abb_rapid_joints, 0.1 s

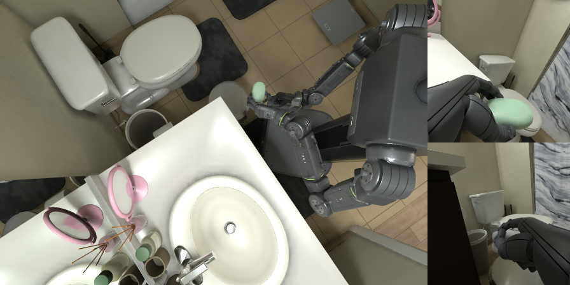R joints -16 24 -55 75 71 44 10, 282 -71 621, 50 65 -57, 86 -46 23, 0, tips 28 65 79, 24 92 101, 5 34 54, -8 32 50, -18 31 46. L joints -2 22 -48 129 -19 -53 104, 390 -33 893, 31 -79 -53, -93 -36 0, 45, tips 13 -12 105, 20 -68 105, 5 -70 105, -9 -36 47, -19 -35 43. Torso joints 735. Camera 510 276 1847, 1 -10 -99, -98 -20 1
T_ROB_R: MoveAbsJ [-15.6,23.9,-55.2,75.3,70.5,43.9,9.6], vmax, fine, tool0;
T_ROB_R: g_MoveTo 0.0;
T_ROB_R: Set_thumb [27.8,65.3,79.4];
T_ROB_R: Set_index [23.9,92.0,101.5];
T_ROB_R: Set_middle [4.9,34.0,54.0];
T_ROB_R: Set_ring [-8.4,31.6,49.5];
T_ROB_R: Set_little [-18.4,31.3,45.7];
T_ROB_L: MoveAbsJ [-2.4,22.3,-48.3,129.3,-19.2,-53.1,103.5], vmax, fine, tool0;
T_ROB_L: g_MoveTo 44.7;
T_ROB_L: Set_thumb [13.2,-11.8,104.5];
T_ROB_L: Set_index [19.9,-68.2,105.2];
T_ROB_L: Set_middle [5.4,-70.0,104.7];
T_ROB_L: Set_ring [-8.9,-36.0,46.7];
T_ROB_L: Set_little [-18.6,-34.9,42.5];
Set_torso [735.0];

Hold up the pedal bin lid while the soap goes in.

T_ROB_R: MoveAbsJ [-15.2,23.7,-55.4,74.5,70.2,44.0,10.1], vmax, fine, tool0;
T_ROB_R: Set_thumb [27.6,66.0,79.6];
T_ROB_R: Set_index [24.1,92.7,101.7];
T_ROB_R: Set_middle [4.9,33.6,54.0];
T_ROB_R: Set_ring [-8.4,31.7,49.5];
T_ROB_R: Set_little [-18.2,31.3,45.7];
T_ROB_L: MoveAbsJ [-2.4,22.5,-48.6,129.0,-19.5,-52.8,104.0], vmax, fine, tool0;
T_ROB_L: g_MoveTo 29.9;
T_ROB_L: Set_thumb [15.0,-29.9,101.4];
T_ROB_L: Set_index [19.0,-57.2,104.0];
T_ROB_L: Set_middle [5.3,-63.4,104.2];
T_ROB_L: Set_ring [-9.1,-36.2,46.4];
T_ROB_L: Set_little [-18.2,-34.9,42.9];
Set_torso [728.2];
